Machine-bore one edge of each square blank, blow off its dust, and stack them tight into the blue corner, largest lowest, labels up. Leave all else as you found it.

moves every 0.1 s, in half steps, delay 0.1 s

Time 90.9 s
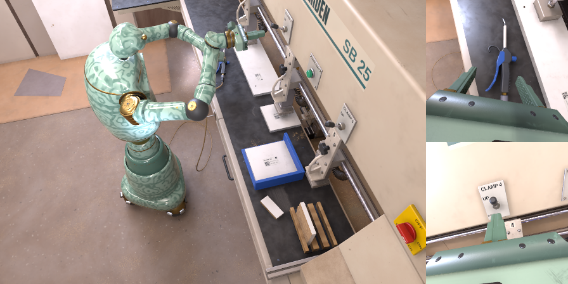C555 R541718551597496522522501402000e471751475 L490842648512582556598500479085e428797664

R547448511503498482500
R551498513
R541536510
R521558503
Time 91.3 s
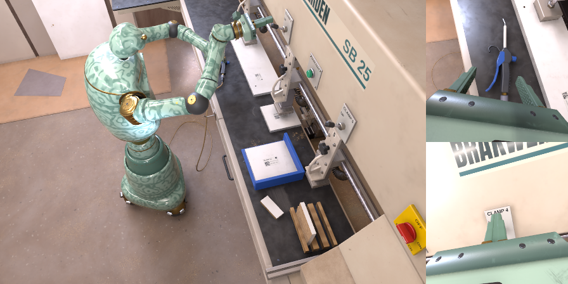C555 R549706553596484524524500403000e472749480 L490842648512582556598500479085e428797664

R507566500500498500500e507534481
R518582503e507532484
R528576506
R517548504
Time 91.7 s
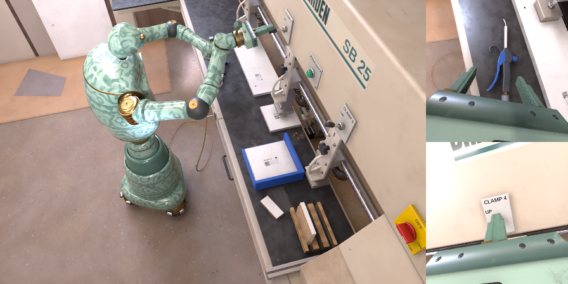C555 R550717553595482525525500403000e473755478 L490841647513582556598499479085e428797664

hold
R503512501
hold
R504510495
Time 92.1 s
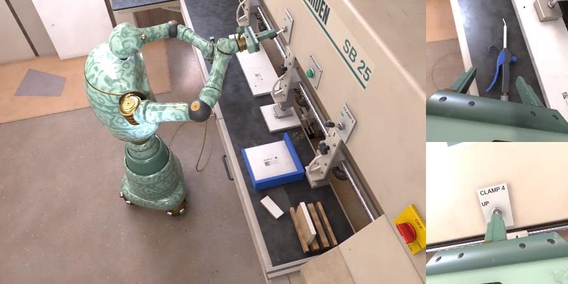C555 R552722554595482525525500403000e474758477 L490841648513582556598500479085e428797665

R508498464499504506500
R513486426499508506500
R517486400500512504500
R519496394500514504500
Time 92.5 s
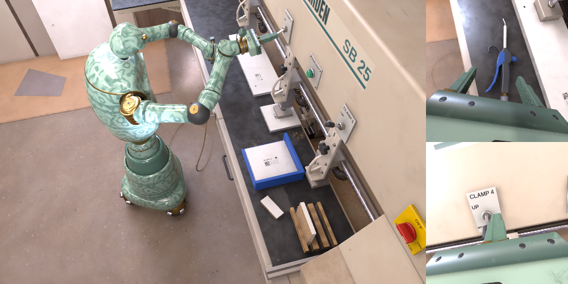C555 R554720544596484521521500402000e472757473 L490842648512582556598500479085e428798665

R522504396499516506500
R527506396499516506500
R526506394499516506500
R525504393500516507500
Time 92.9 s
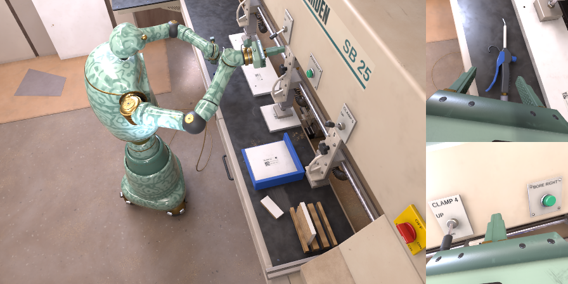C555 R560721522599488511511500401000e469758463 L490842648512582556598500479085e428797665

R524504395500516504500
R528504398500516504500
R542506405499512503500e488500481
R553504415499506503500e492494491
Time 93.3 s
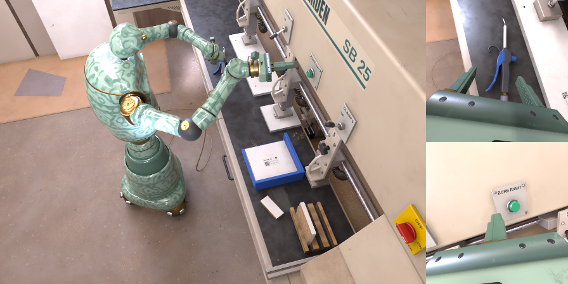C555 R566722500600491500500500400000e465760456 L490842648512582556598500479085e428797665

R552504444
R544502472
R536500497
R529498505
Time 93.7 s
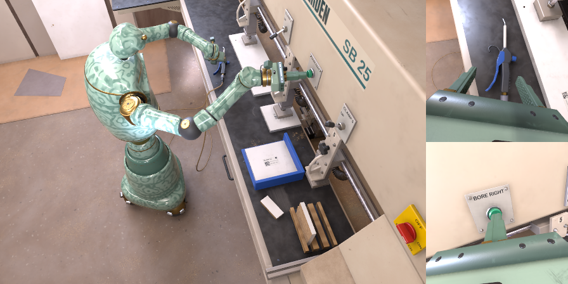C555 R577723490600492498498499400000e466758458 L490842648512582556598500479085e428797664

R516498507
hold
R511498503
hold
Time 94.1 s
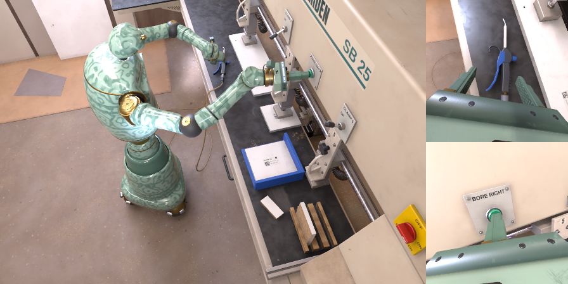C555 R578723490600493498498499400000e466758459 L490841647513582556598499479085e428797664

hold
R472504513
R436508526
R423514555501494497500
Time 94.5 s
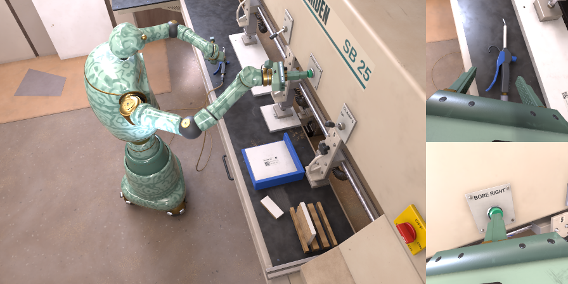C555 R573724493600493498498499400000e464760455 L490842648512582556598500479085e428797664

R431514574501488494500
R443518590501484494500
R451520595501482494500
R452522596501482494500
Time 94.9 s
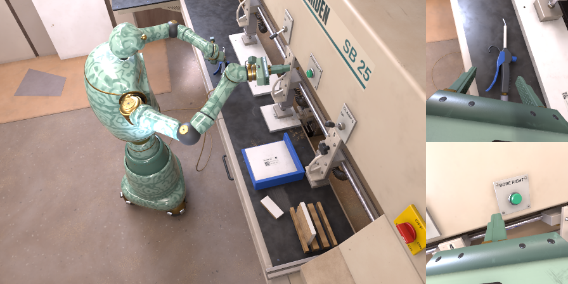C555 R560728509599489508508500400000e464763453 L490842648512582556598500479085e428797664

R448520594500484493500
R448520594501484494500e511508514
R451520592500484496500e514502522
R461518595500486496500
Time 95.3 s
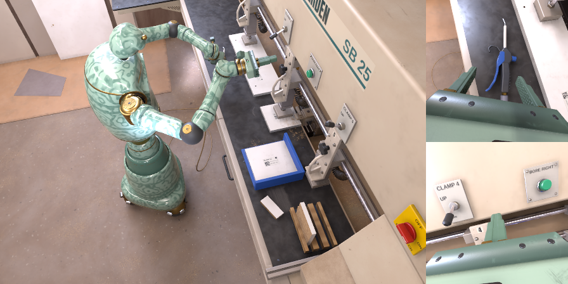C555 R551732526597485518518500402000e466765455 L490842648512582556598500479085e428797664

R473518597501490497500
R489516599
R504512594
R527508566
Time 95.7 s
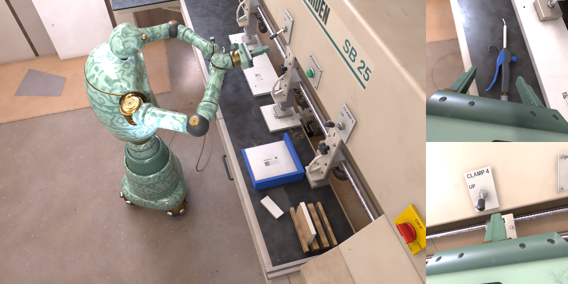C555 R547736549596484524524500403000e473766470 L490842648512582556598500479085e428797665

R541502536499498498500
R532498510
hold
hold
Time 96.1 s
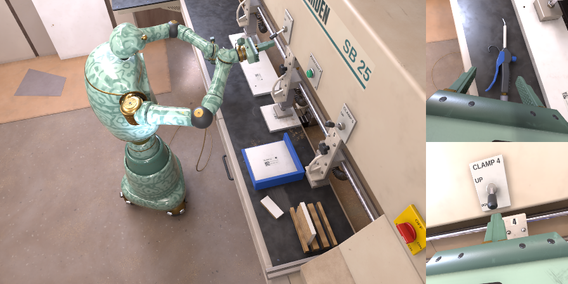C555 R553737554596483524525500403000e475766475 L490842648512582556598500479085e428797665

hold
hold
hold
hold
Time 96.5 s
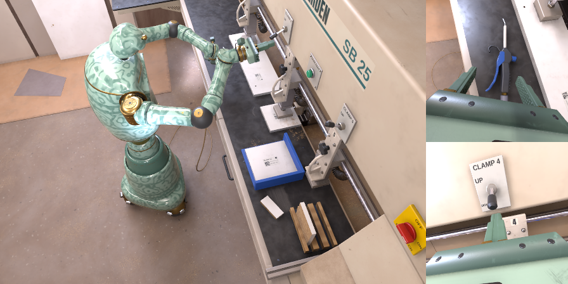C555 R553736554595483525525500403000e475766475 L490842648512582556598500479085e428797665

hold
hold
hold
hold
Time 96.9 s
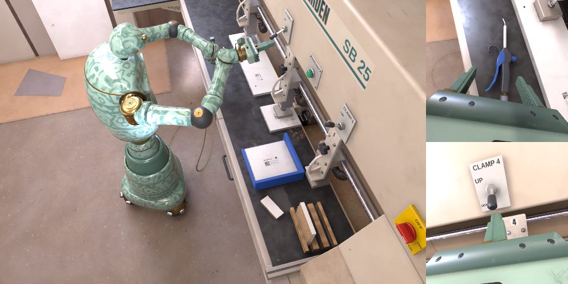C555 R553736554595483525525500403000e475766475 L490842648512582556598500479085e428797665

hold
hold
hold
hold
